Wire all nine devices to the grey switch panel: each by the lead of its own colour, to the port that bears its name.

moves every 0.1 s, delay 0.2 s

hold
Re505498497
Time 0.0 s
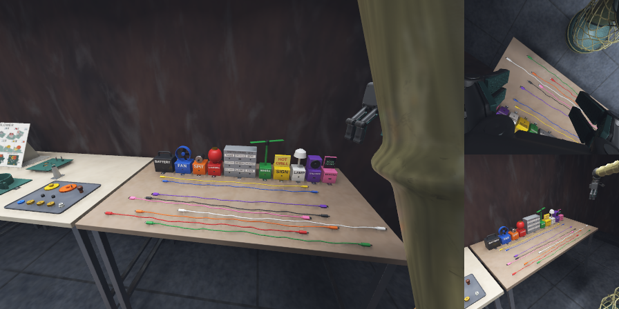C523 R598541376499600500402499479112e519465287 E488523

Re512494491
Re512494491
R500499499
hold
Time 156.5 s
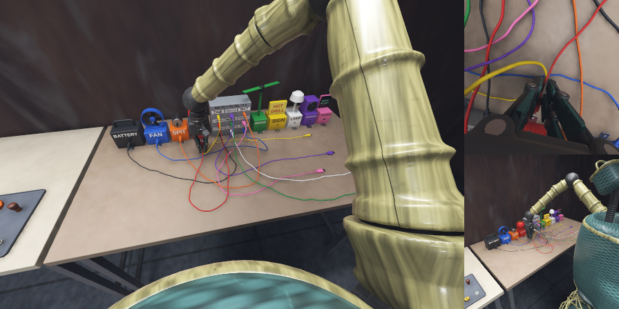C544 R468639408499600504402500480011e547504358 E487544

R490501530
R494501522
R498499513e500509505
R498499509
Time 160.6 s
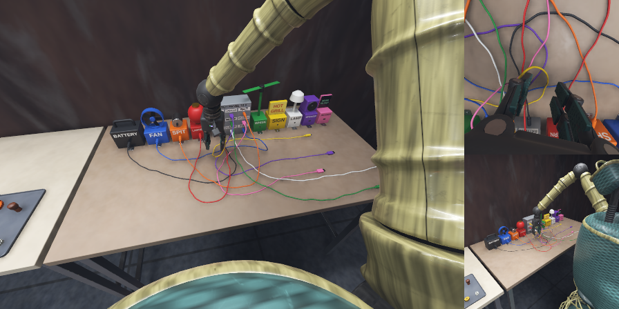C544 R486627400500600510401499511046e552487344 E487544

R556498497499518500500e528490486
R555498497499518499500e527491486
R555498497499518499500e525491486
R555498498499517500500e525493486
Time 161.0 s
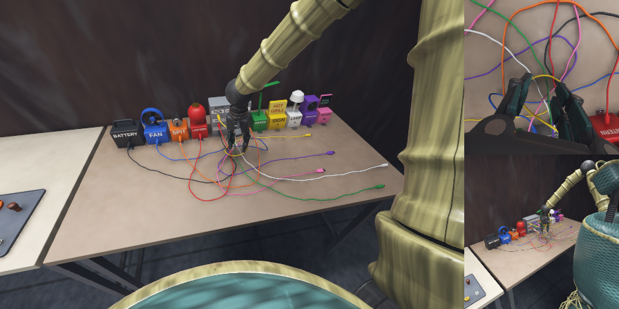C544 R510627398502600508407499537046e565481337 E487544

R555499500499517500500e525495487
R554500505499518499500e525499490
R555501510499518499500e524502494
R554503517499518500500e521505499
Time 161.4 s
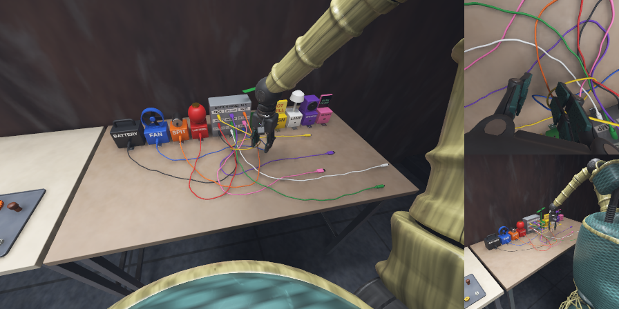C544 R534626398503600506420499560048e577478331 E487544

R549504523499518500500e518508504
R545505529499518499500e516512509
R542505534500518499500e513515512
R541506536500517500500
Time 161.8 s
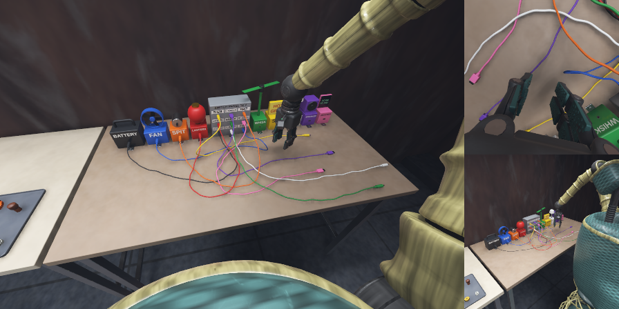C544 R557627405503600503439500579046e588481330 E487544

R540507537500517500500
R538506537500517500500
R537506537501517500500e509521516
R534505533501514500500e510521515
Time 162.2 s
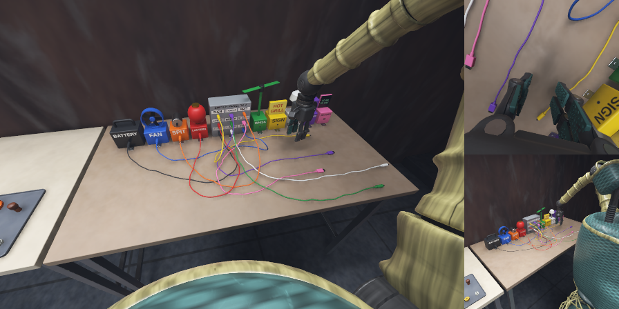C544 R575630421503600501462500593046e594489335 E487544

R530504528501509500500e509519513
R519503519501504499500e506512509
R507501508e502505504
Re499500501
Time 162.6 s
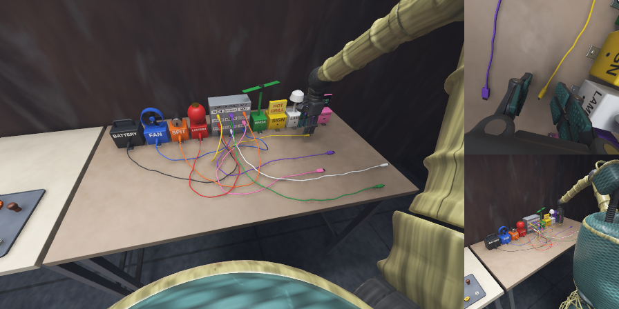C545 R589632434503600501479500598046e599497342 E487544

hold
R499499500500500500500
hold
hold
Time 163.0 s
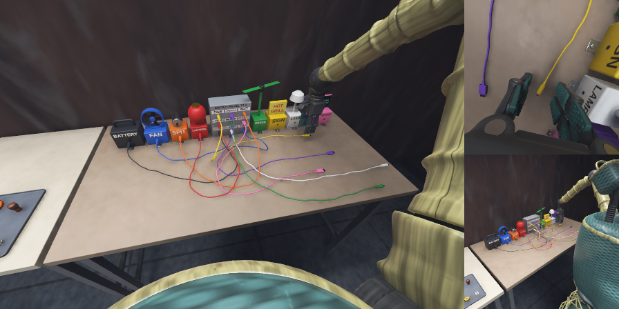C544 R590633435504600501480500598046e600499343 E487544

R497509501500507500478
R495518503500513500500
R494523504500512500500
R496522503500509500500
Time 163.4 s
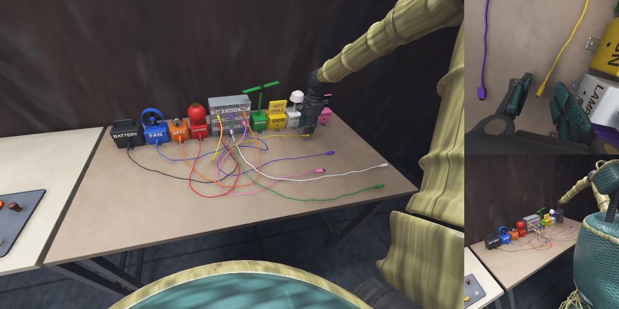C544 R589635436503600500487500599038e599500344 E487544

R498517501
R499512500
R499506499
R500502499
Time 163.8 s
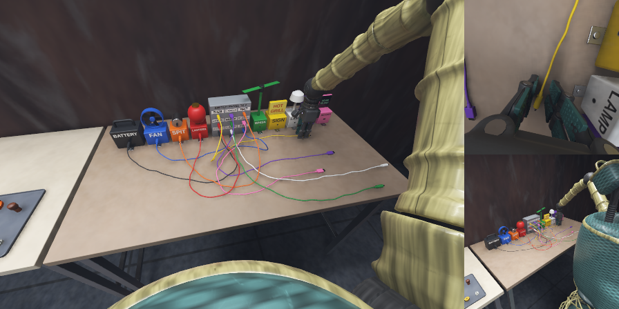C545 R588644437503600500497501600024e594504350 E487544

hold
hold
R500502499500500500490
R499502499500500500490
R499502500500500499490
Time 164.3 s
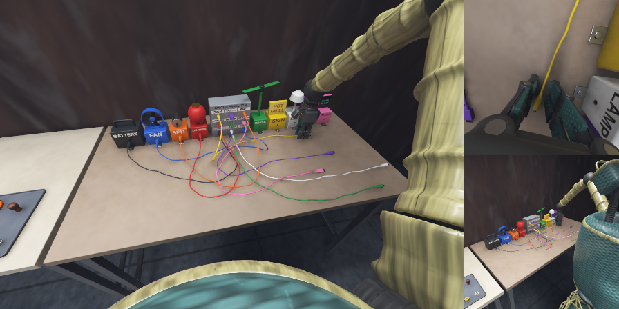C544 R588645437503600500497500600024e594505350 E487544

R500501500500500499486
hold
R500501500
R500498500500497500500
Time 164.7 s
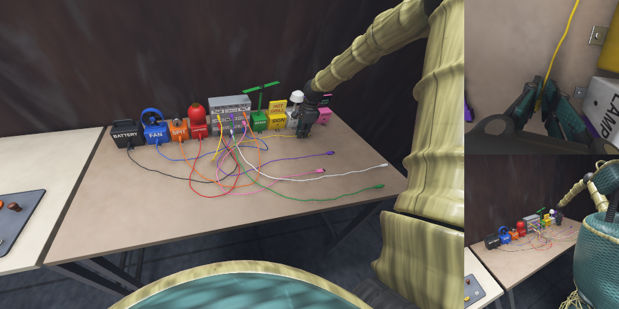C544 R588645437503600500497500600011e594505350 E487544

R499491499500491500500
R498485498500486500500
R498484497500484500500e514495490
R497486497500482500500e515496490
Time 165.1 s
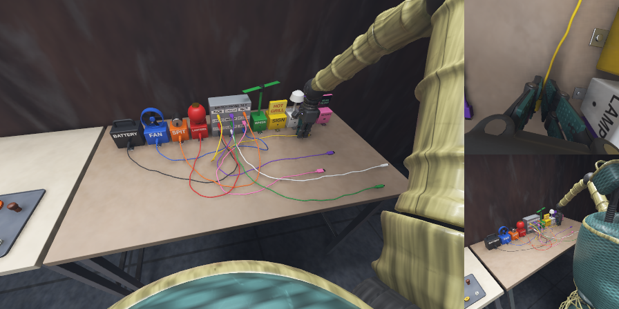C545 R588644437503600500491500600011e595504349 E487544

R496488496500482500500e513496490
R495488495500482500500
R494487494500482500500
R494488493500482500500
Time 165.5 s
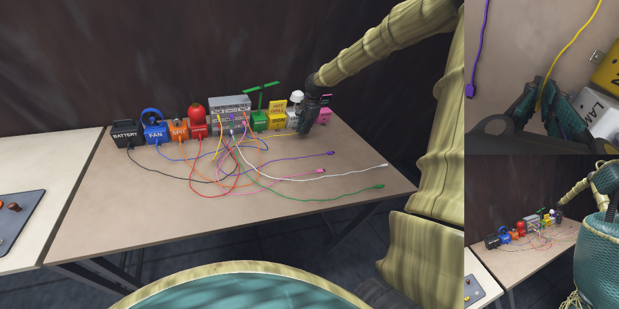C545 R587638435503600501466500594011e600502345 E487544

R494491493499482500500
R494492492499481500500
R492492492500482500500e514499491
R492493491500482500500
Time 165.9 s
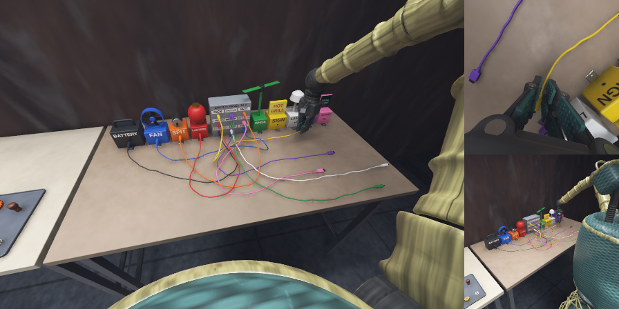C544 R584633433503600502441500581011e604500341 E487544

R491495490500482500500
R491497490500482500500
R491498490500482500500
R491498490500482500500
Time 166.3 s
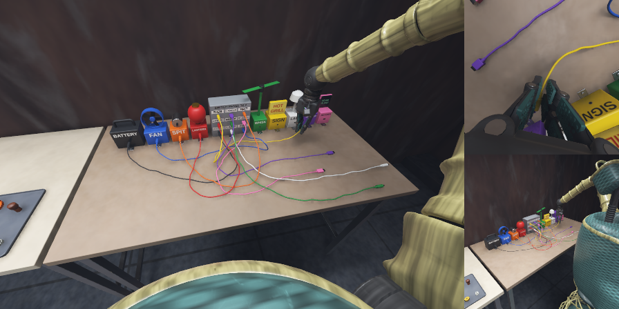C544 R581630429502600503421500561011e609499337 E487544

R490498490499482501500e512504495
R490499490499482500500e513505495
R491501490500482500500
R490502490500482500500
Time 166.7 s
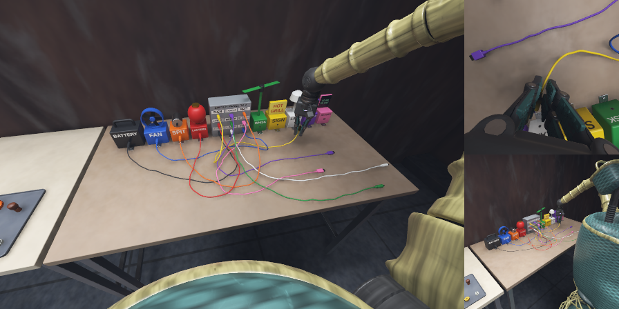C544 R577629425501600503407500537011e613499335 E487544

R490502491500482500500
R489503493500482501500
R489505496500482501500
R489509500500483500500e505511507
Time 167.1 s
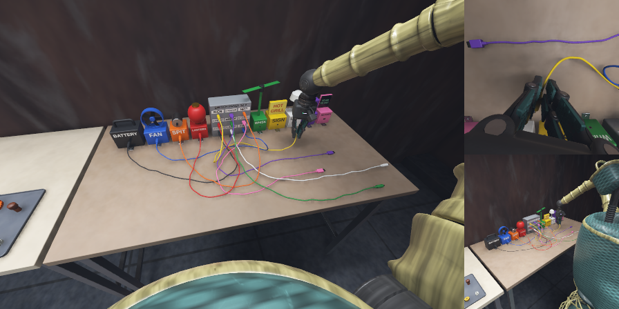C544 R573630421501600503401500511011e617501333 E487544

R488512506500485500500e501514512
R489514513500489500500e496515516
R491516519
R494514517
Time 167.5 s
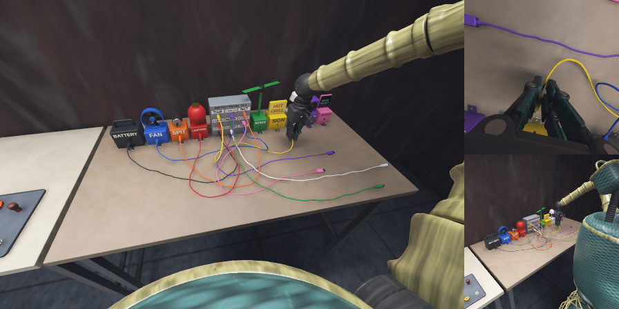C544 R568634421499600503401500485011e619506336 E487544

hold
R499500501
hold
hold
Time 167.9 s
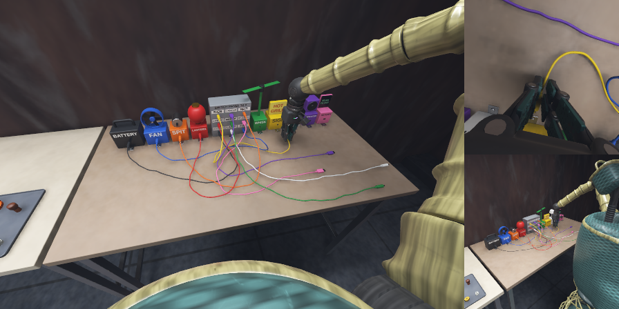C545 R566639427499600503402500481011e615510342 E487544

hold
hold
R494499515
R489499530
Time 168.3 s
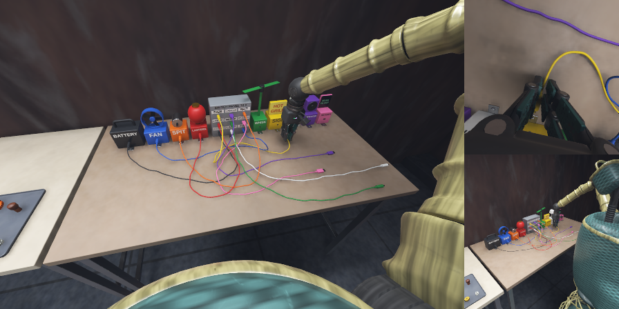C545 R566639427499600503402500481011e615510342 E487544

R490500530e487512516
R495500521e493510511
R498498513e495506506
R498498509502499500500e497503504
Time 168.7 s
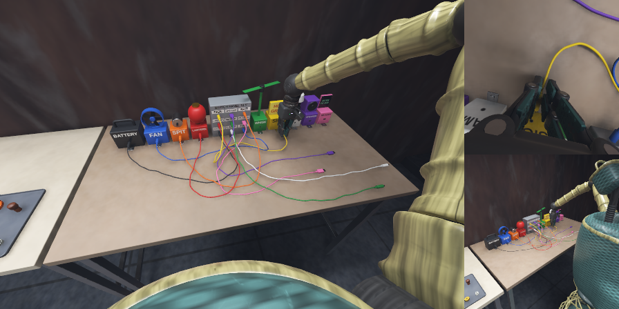C545 R563639436499600502402500481011e611514348 E487544

R497500508504500500500
R497500508505500501500
R497499509505500501500
R497499512505500501500
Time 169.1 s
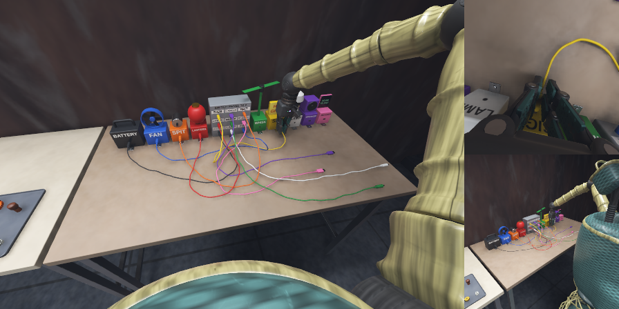C544 R562639441499600505402500481011e609515350 E487544

hold
hold
R498498507503500501500
hold
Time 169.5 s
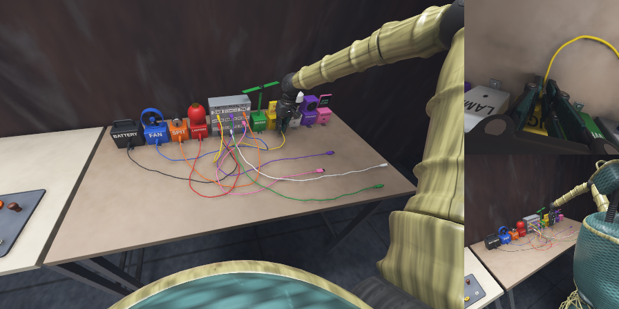C544 R562639443499600508402500481011e609515351 E487544

hold
R499499503
R499499498
R499499497
hold
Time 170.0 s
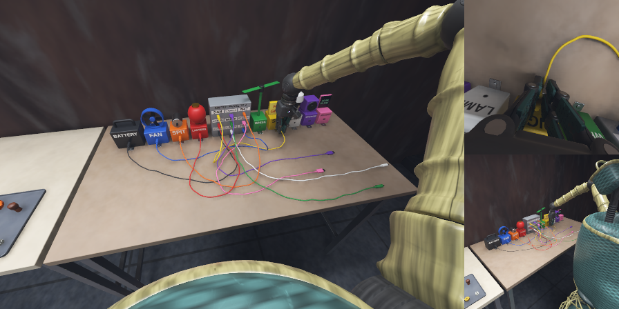C544 R562639443498600509402500481011e609515350 E487544

R499498498
hold
R499499499500500500500
hold
hold
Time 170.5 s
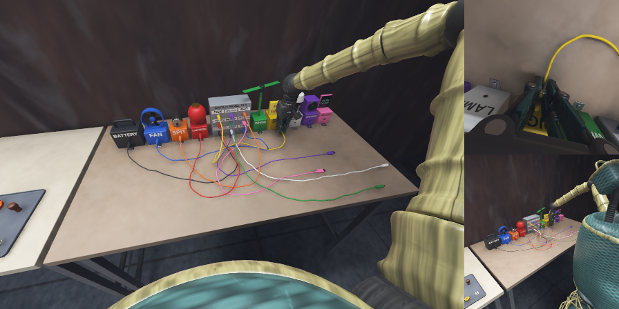C545 R562640442498599510402500481011e609514349 E487544

R500499499
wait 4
R500499499500500500535
hold
R499498499
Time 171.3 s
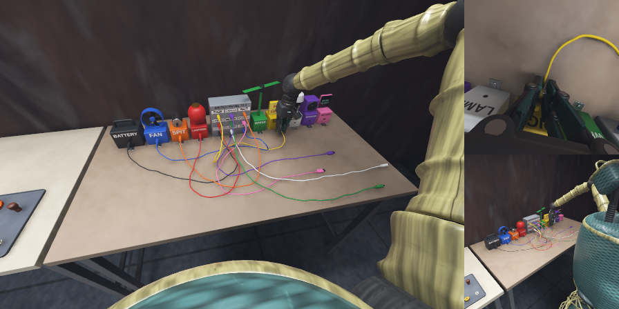C545 R562640442498599510402500481011e609514349 E487544

hold
R499499499500499500500
R501494495
R502486490500501500500
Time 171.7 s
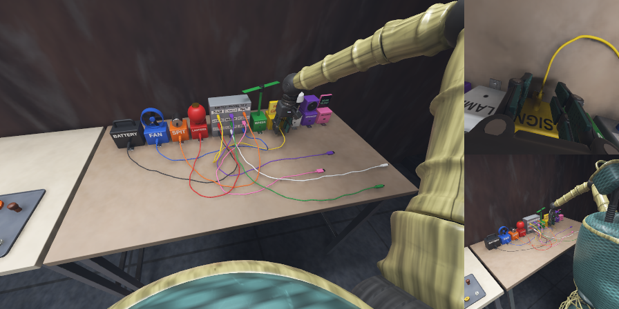C545 R562639442498599510402500481046e609514349 E487544

R503482485500506500500
R503485481500512500500
R503489480500516500500e498480486
R504491479499518500500e496481487
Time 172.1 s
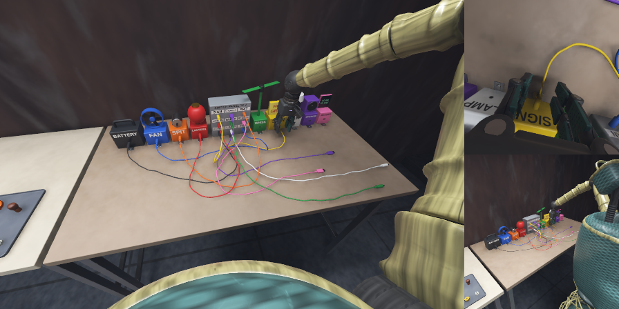C544 R562635438498599510401500484046e611510345 E487544

R506493478499518500500e494481487
R506494478499518500500e494482488
R508496480499518500500e495484489
R512497482499518500500e496485489
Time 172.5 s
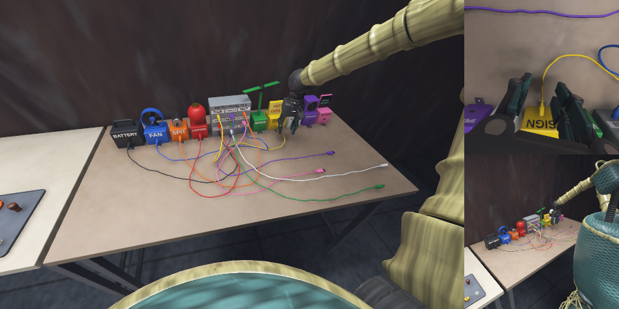C545 R565631429501599510401500510046e609501339 E487544

R515498483499518500500e497487489
R516499484499517500500e497489490
R518499486499517500500e497490491
R518500487499518500500e498491492
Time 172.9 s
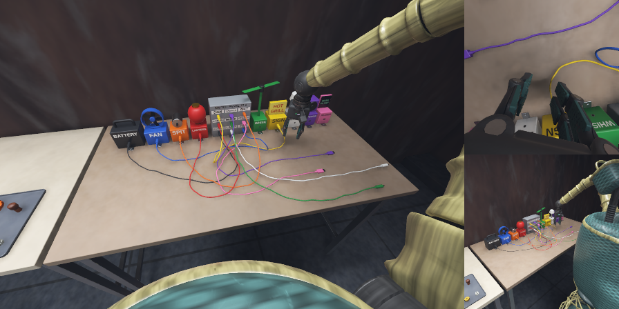C545 R570630421503600509407499537046e607494334 E487544

R519501488499518500500e498492493
R520501488499517500500e498493493
R520501489499517500500e498493494
R520501490500518499500e498494494
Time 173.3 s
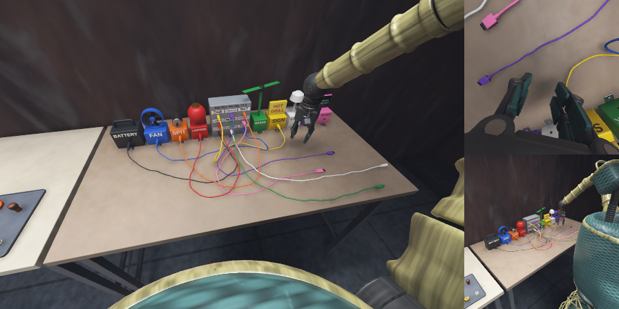C544 R578630415504600507420499560046e607490330 E487544

R520502491500518500500e498495495
R520502491499517500500e499496496
R521502491499518500500
R521502491500518500500
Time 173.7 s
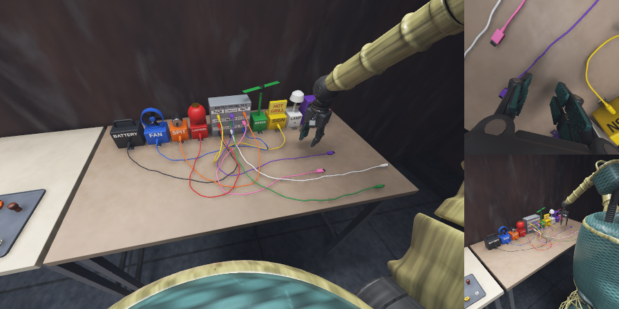C544 R587631411505600505439499579046e606487327 E487544

R520501491500517500500
R520501491500517500500
R521502491500516500500
R521502491500514500500e505500495
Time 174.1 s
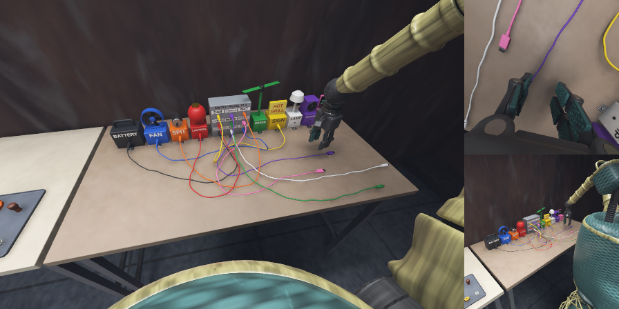C545 R596632407506600503462500593046e606486325 E487544

R516502493500509500500
R508501496499504500500
R500499499
hold
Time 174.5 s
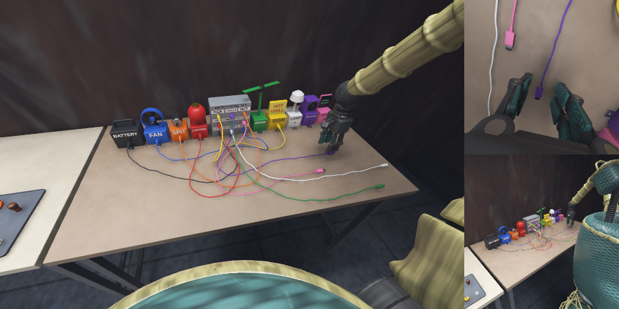C544 R604633403506600502482499598046e607485323 E487544

hold
hold
R500510501500499500483
R501521503500497500500
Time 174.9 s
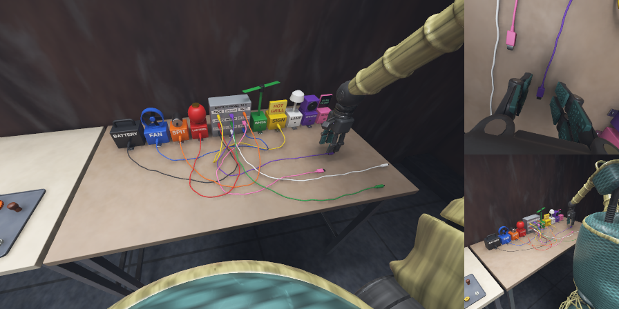C544 R605633403506600501483500598046e607485323 E487544

R501525503
R501522502
R500516500501499500500
R499510500e503506505
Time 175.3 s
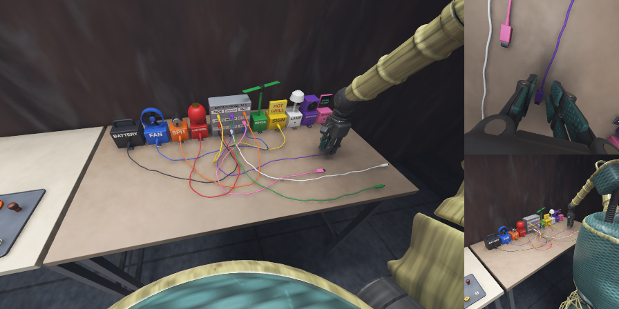C545 R605640404506600501480500598029e607489328 E487544

R500505499
hold
hold
R500502500500500499471
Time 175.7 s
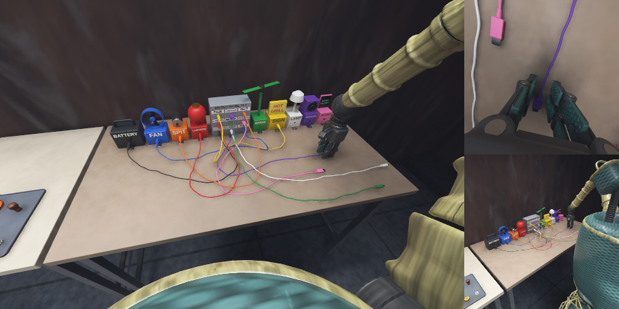C544 R605645404505600501479500598029e608492331 E487544

hold
hold
R500502499500500500500
hold
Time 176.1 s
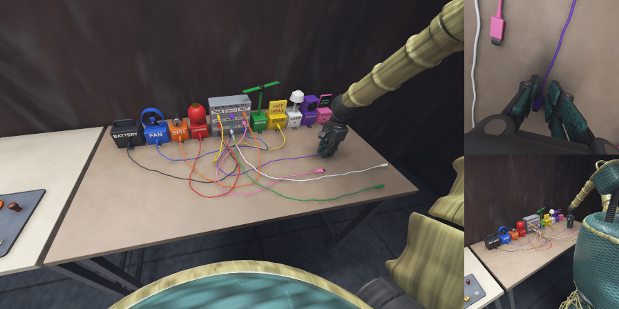C544 R605645404506600501479500598016e608492331 E487544

hold
R500498500500497500500
R500491500500491500500
R501485501500485500500
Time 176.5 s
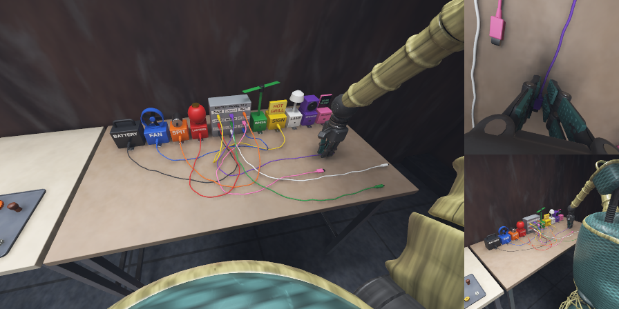C544 R605645404506600501479500598016e608492331 E487544

R501483502500482500500
R501485505500482500500e519502487
R501487506500481500500e520504489
R502488507500481500500e519505490
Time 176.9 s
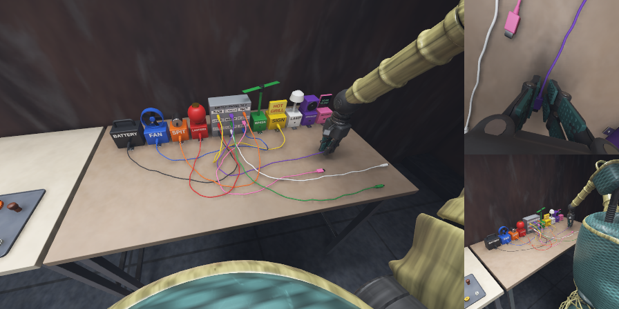C544 R606640405505600503460500592016e613491326 E487544

R502489508500481500500e518507492
R502490509500481500500e518509493
R503492511500481500500e517510495
R504494512500481500500e517513497
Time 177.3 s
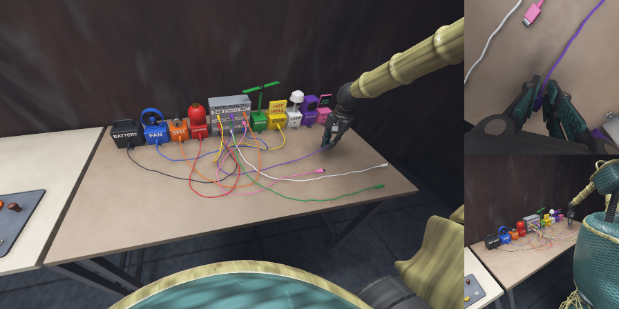C544 R606635408504600504435500576016e621493322 E487544

R504495512500481500500e517514498
R504496512500481500500e516514499
R504497513500481500500e515515500
R504498513500481500500e514516501
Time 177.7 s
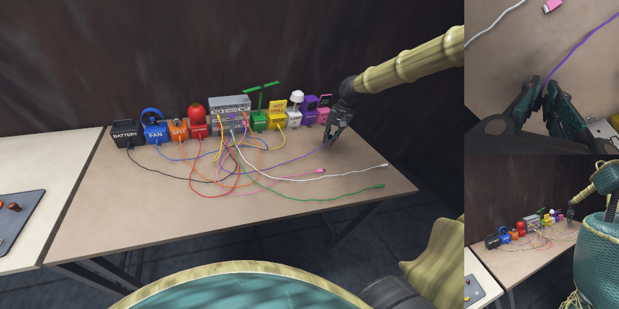C545 R608631413503600505416500554016e629498320 E487544

R504500513501481500500e513516502
R502501513501481500500e512515503
R502502513500481500500e510516505
R501503513500481500500e509517506
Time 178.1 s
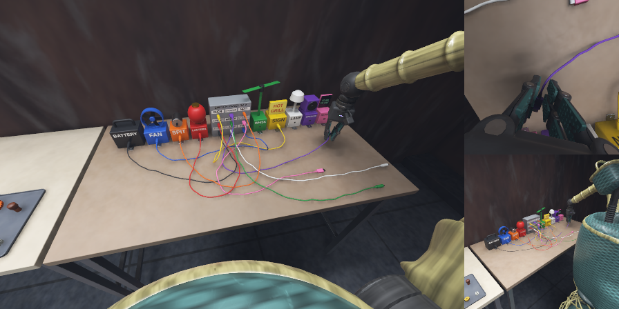C545 R610631419501600505404500528016e635505320 E487544

R500504513501481500500e508517506
R499506513501482500500e506516508
R499506515501483500500e504516510
R497510519500487500500e498515515
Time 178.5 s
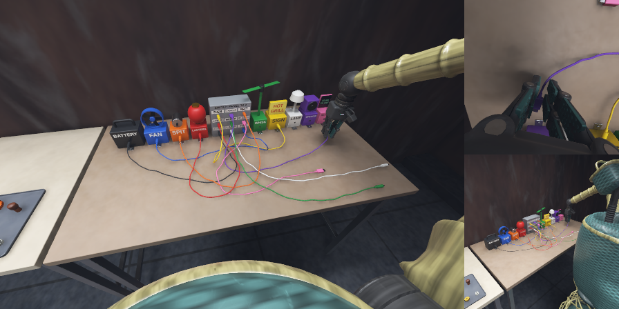C545 R611632425500600506400500499016e639512323 E487544

R496514523e491515522
R495513520e490511519
R497506510e496505508
hold
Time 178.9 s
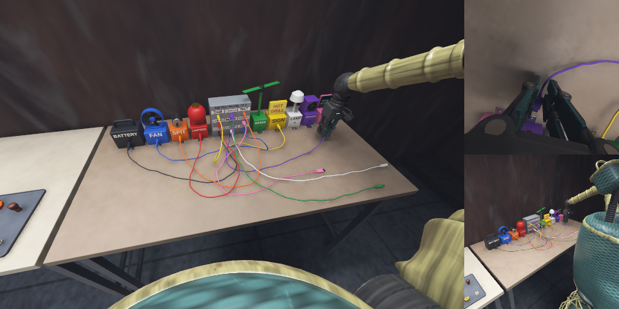C544 R610637433498600505402499481016e638519330 E487544

R500497499501500500500
hold
hold
hold
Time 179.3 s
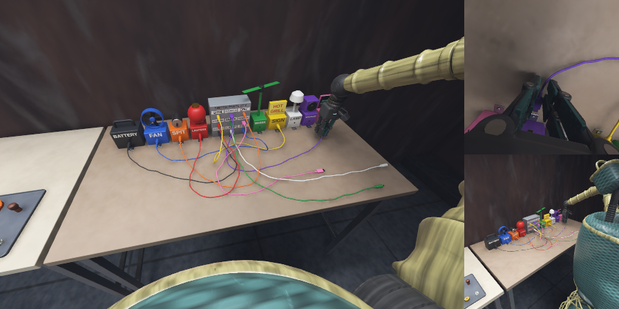C544 R610639436498600506402500481016e637521332 E487544

R499498499
hold
hold
hold
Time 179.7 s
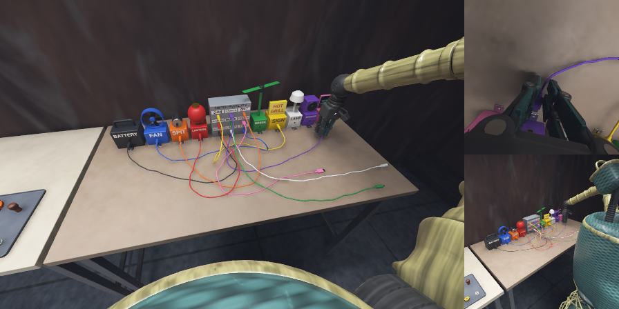C545 R610639436498600506402500481016e637521332 E487544

R494499515
R489499530
R489500531
R493500522
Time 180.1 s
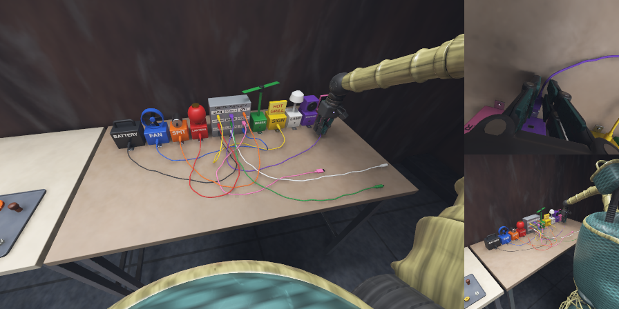C544 R608638440498600506402499481016e635521334 E487544

R497499512
R498499506
R500499503e501503500
R501499503e502503500
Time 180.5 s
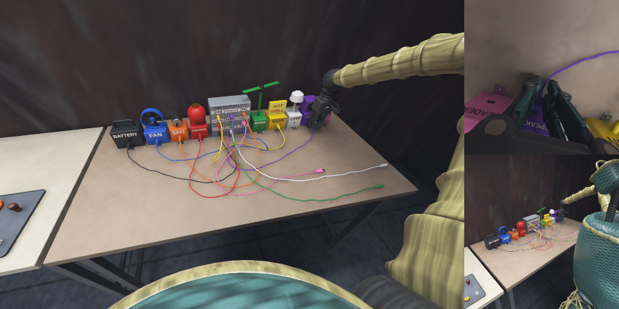C544 R606639449498600506402499481016e628524342 E487544

R501499503e501502500
R499499503
R498499505503500500500
R497499508504500500500
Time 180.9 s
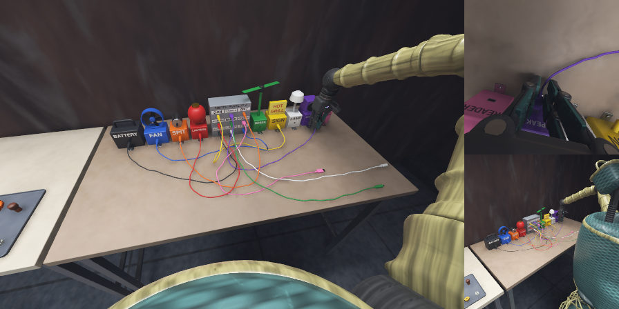C544 R606638449498600505402499481016e629525342 E487544

R497499509504500501500
R497499510504500501500
hold
hold
